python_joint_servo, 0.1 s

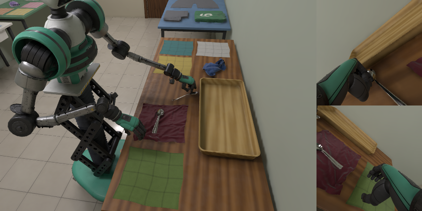R joints -29 23 -7 135 0 -61 24, 334 -203 901, 9 1 -100, 100 0 9, 50, tips 15 14 124, 21 79 125, 4 79 125, -13 80 122, -28 81 110. L joints 20 25 -25 67 8 -28 29, 590 285 797, 25 2 -97, -97 -5 -25, 0, tips 21 -44 80, 17 -47 124, 6 -43 74, -10 -41 66, -22 -39 60. Torso joints 380. Base. Camera 575 -858 1680, -14 74 -66, 99 15 -3
right.servo_j([-0.509, 0.397, -0.126, 2.354, 0.004, -1.064, 0.415])
right.gripper.move(0.050)
right.move_thumb(0.015, 0.014, 0.124)
right.move_index(0.021, 0.079, 0.125)
right.move_middle(0.004, 0.079, 0.125)
right.move_ring(-0.013, 0.080, 0.122)
right.move_little(-0.028, 0.081, 0.110)
left.servo_j([0.347, 0.437, -0.428, 1.163, 0.134, -0.496, 0.503])
left.gripper.move(0.000)
left.move_thumb(0.021, -0.044, 0.080)
left.move_index(0.017, -0.047, 0.124)
left.move_middle(0.006, -0.043, 0.074)
left.move_ring(-0.010, -0.041, 0.066)
left.move_little(-0.022, -0.039, 0.060)
torso.move(0.380)
base.move(0.000, 0.000, 0.000)

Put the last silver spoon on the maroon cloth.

right.move_index(0.021, 0.078, 0.125)
right.move_middle(0.004, 0.078, 0.125)
left.servo_j([0.314, 0.460, -0.419, 1.202, 0.143, -0.499, 0.506])
left.move_index(0.016, -0.050, 0.125)
left.move_ring(-0.010, -0.040, 0.067)
